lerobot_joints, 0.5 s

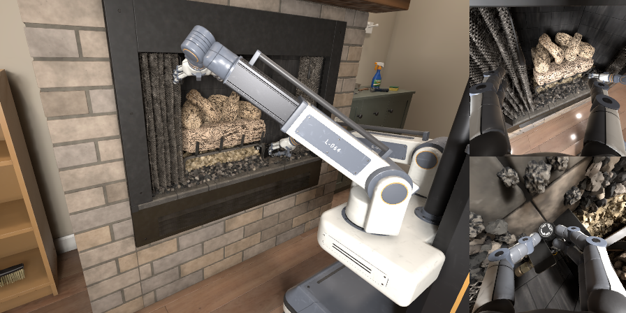R joints -3 83 117 14 -35 -70, 764 -101 581, 74 17 -65, 21 85 47, 19, tips 0 -20 144, 12 19 146, -12 15 146. L joints 49 123 158 62 -90 36, 571 446 1016, 83 -39 -40, -42 -91 1, 126, tips 0 75 145, 12 -74 147, -12 -74 147. Torso joints 294. Camera -259 843 1104, 77 -52 -37, -55 -84 3
{"right_j1.pos": -2.8, "right_j2.pos": 83.1, "right_j3.pos": 116.6, "right_j4.pos": 13.9, "right_j5.pos": -34.7, "right_j6.pos": -69.7, "right_grip.pos": 15, "right_thumb_x.pos": 0.0, "right_thumb_y.pos": -19.6, "right_thumb_z.pos": 144.5, "right_index_x.pos": 11.5, "right_index_y.pos": 18.8, "right_index_z.pos": 146.1, "right_middle_x.pos": -11.5, "right_middle_y.pos": 14.8, "right_middle_z.pos": 145.8, "left_j1.pos": 49.4, "left_j2.pos": 122.5, "left_j3.pos": 157.8, "left_j4.pos": 61.9, "left_j5.pos": -90.4, "left_j6.pos": 36.1, "left_grip.pos": 100, "left_thumb_x.pos": 0.0, "left_thumb_y.pos": 75.1, "left_thumb_z.pos": 145.4, "left_index_x.pos": 11.5, "left_index_y.pos": -74.1, "left_index_z.pos": 146.5, "left_middle_x.pos": -11.5, "left_middle_y.pos": -74.1, "left_middle_z.pos": 146.5, "t1.pos": 294.3}

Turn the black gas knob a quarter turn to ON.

{"right_j1.pos": -1.4, "right_j2.pos": 82.2, "right_j3.pos": 116.9, "right_j4.pos": 22.2, "right_j5.pos": -34.2, "right_j6.pos": -73.1, "right_grip.pos": 15, "right_thumb_x.pos": 0.0, "right_thumb_y.pos": -20.5, "right_thumb_z.pos": 144.9, "right_index_x.pos": 11.5, "right_index_y.pos": 18.6, "right_index_z.pos": 146.0, "right_middle_x.pos": -11.5, "right_middle_y.pos": 13.5, "right_middle_z.pos": 146.2, "left_j1.pos": 49.4, "left_j2.pos": 122.5, "left_j3.pos": 157.8, "left_j4.pos": 61.9, "left_j5.pos": -90.4, "left_j6.pos": 36.1, "left_grip.pos": 100, "left_thumb_x.pos": 0.0, "left_thumb_y.pos": 75.2, "left_thumb_z.pos": 145.4, "left_index_x.pos": 11.5, "left_index_y.pos": -74.1, "left_index_z.pos": 146.5, "left_middle_x.pos": -11.5, "left_middle_y.pos": -74.1, "left_middle_z.pos": 146.5, "t1.pos": 294.3}
